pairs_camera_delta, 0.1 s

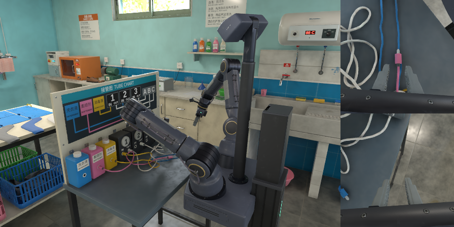R 172 68 1668, -35 87 34, 17 -30 94, 30. L -32 199 1382, 42 82 39, 29 29 -91, 30. Base. Camera 691, -1 -95 -31

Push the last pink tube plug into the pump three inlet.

R: position x=+0 y=+1 z=-2 | L: position x=-1 y=+1 z=-1 | base forward=+0 left=+0 turn_left=+0.0
